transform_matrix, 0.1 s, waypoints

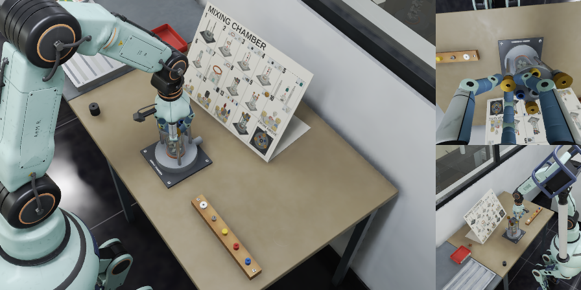R 358 57 187, 0 0 -100, 56 83 0, 21, tips 0 -19 147, 16 9 146, -16 10 147. Base. Camera -9 -684 1235, 33 49 -81, 82 -57 -1
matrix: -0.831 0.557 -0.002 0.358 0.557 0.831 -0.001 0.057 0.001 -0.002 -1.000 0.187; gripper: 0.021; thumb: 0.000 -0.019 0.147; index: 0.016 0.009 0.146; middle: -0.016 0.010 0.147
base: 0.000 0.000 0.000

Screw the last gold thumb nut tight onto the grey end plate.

matrix: -0.082 0.997 -0.002 0.358 0.997 0.082 0.000 0.057 0.000 -0.002 -1.000 0.187; gripper: 0.007; thumb: 0.000 -0.010 0.143; index: 0.006 0.004 0.141; middle: -0.007 0.001 0.141
base: 0.000 0.001 -0.001
